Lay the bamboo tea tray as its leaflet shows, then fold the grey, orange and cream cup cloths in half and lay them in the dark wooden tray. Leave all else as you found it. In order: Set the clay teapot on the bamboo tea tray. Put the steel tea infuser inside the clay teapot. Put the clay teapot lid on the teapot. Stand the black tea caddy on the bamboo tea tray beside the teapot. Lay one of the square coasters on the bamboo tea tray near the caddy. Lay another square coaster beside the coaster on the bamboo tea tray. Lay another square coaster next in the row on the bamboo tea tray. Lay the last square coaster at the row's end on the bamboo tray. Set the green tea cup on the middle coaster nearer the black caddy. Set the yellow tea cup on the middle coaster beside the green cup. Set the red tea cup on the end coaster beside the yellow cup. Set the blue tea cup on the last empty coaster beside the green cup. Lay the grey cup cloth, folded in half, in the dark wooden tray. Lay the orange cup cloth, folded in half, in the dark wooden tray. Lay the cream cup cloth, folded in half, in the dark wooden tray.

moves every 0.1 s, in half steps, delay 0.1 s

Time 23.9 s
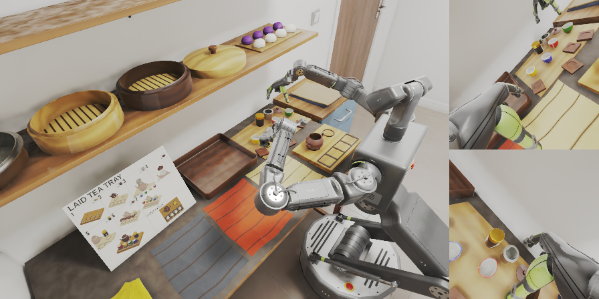C541 R553700570500600500416500554096t515488623i524605624m506606625r490540566l479539560e644683549 L530701466500600500547501412096t515512623i524394624m507394626r490460566l478461559e517669372

R500498500t500501500i500499500m500499500
R495502502t500511501i500492501m500489500
R488508505
R479518509t500507501i500493501m500495500
R471524511t500500501i500499500m501500500
R468528512t500508501i500495501m500496500r500500499l500501499e471502490
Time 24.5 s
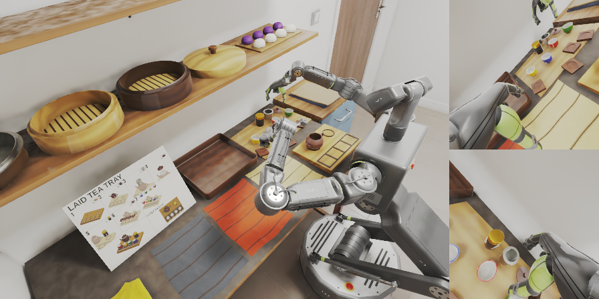C541 R550703572500600500416500554084t515498624i524597625m506597625r490540566l479539560e641684548 L530701466500600500547501412096t515512623i524394624m507394626r490460566l478461559e517669372

R465530513t500501500i500498500m500498500r500501500e467500488
R471530511t500510501i499495501m500495500r500500499
R479532509t500497499i500502499m500499500r500500501
R488528505i500501499m500501500l500500501
R495520502m500502500
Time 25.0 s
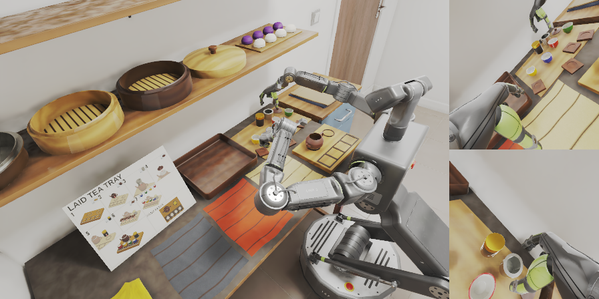C541 R542712575500600500415500553074t515504626i523593626m506593625r490540565l479540559e634685545 L530701466500600500547501412096t515512623i524394624m507394626r490460566l478461559e517669372

R500510500
Rt500499500
hold
hold
R502506501t500504501i500497501m500499500l500500499
R502514501t500510501i500494501m500495500r500500498l500500498
